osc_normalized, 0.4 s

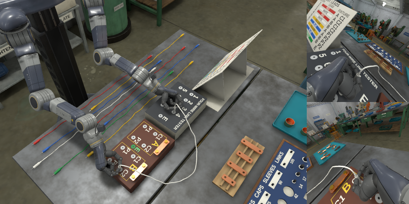R 756 -272 73, 68 42 -60, 44 -89 -12, 0, tips 21 36 107, 19 57 109, 6 45 63, -10 44 56, -22 42 50. L 748 96 99, 74 -44 -51, -47 -88 7, 0, tips 18 -37 105, 19 -57 107, 6 -45 63, -10 -44 55, -22 -42 50. Base. Camera 1149 -499 1058, -42 46 -78, 74 67 -1

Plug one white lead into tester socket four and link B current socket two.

[-0.003, -0.003, 0.001, 0.010, 0.001, -0.010, 1.00, -0.009, 0.002, 0.000, 0.005, -0.010, -0.012, 0.000, 0.000, 0.000, 0.000, 0.000, 0.000, 0.000, 0.000, 0.000, 0.000, 0.000, 0.000, 0.000, 0.000, 0.000, 1.00, 0.000, 0.000, 0.000, 0.000, 0.004, -0.010, 0.000, 0.000, 0.000, 0.000, 0.000, 0.000, 0.000, 0.000, 0.000, -0.001, 0.000, -0.001]
